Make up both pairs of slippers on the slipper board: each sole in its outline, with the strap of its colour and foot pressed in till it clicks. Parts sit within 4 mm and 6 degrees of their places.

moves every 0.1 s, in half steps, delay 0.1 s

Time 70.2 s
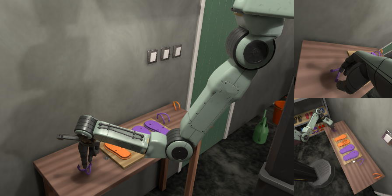C525 R441682467494599489501511599028t520533649i530579650m508580650r487548580e534633438

R500508500t500505499i500497499m500497499r500500499
R500504500t499496501i500502501m500501501r500500502
hold
hold
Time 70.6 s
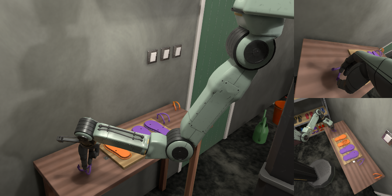C525 R441684466494599488501512599023t520536648i531578650m508578650r487549579e534633438

hold
hold
R500506500
R498512499499500502500
R498518496
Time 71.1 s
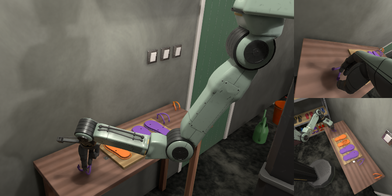C525 R441685466493599488500512599026t519534649i531579650m508579650r487549580e535634438

R498522496
R498524499
R498520499
R498514499
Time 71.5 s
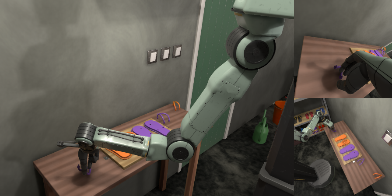C525 R441690466493599488501512599026t519534649i531579650m508579650r487549580e535634437

R498508499
hold
R500500500
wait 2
Rt500502500i500497499m500498499
Rt500505500i500493500m500494500
Ri500494500
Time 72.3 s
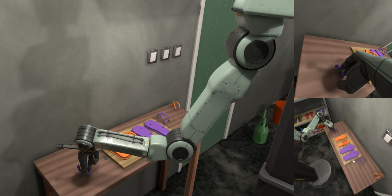C525 R441691465493599488500512599026t519534649i531578650m508579650r487549580e535634437

Rt500504500i500495500m500495500
Rt500504500i500494500m500494500
Rt500504500i500494500m500495500
Rt500504500i500494500m500495500
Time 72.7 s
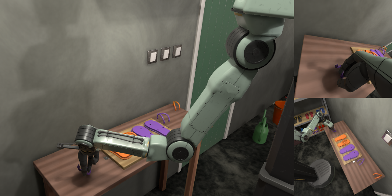C525 R441691465493599488500512599013t519539649i531571650m508572650r487549580e535634437

Rt500504500i500493500m500494500
Rt500504500m500494500
Rt500503499i499498499m500498499r500500499
Rt501509497i499498498m499497497r500500497
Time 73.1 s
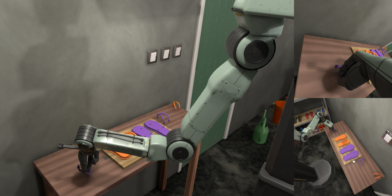C525 R441691465493599488500512599005t519541649i531564651m508567651r487549580e535634437

Rt501513495i499497497m499496496r500500496
R500498500t501509497i499497498
R500486500i499496499m500495498r500500497
R500474500500498497500r500500497
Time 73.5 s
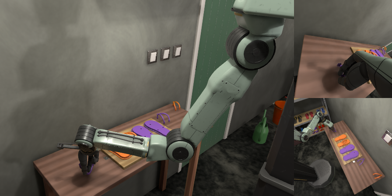C525 R441691465493599488500512599001t520545648i531564649m508567649r487549576e535634437

R497468500496482483500i499495499r500500497
R493466499492464470500m500495498r500500497
R491470498491454461500t500507498r500501497
R491474498492450457500
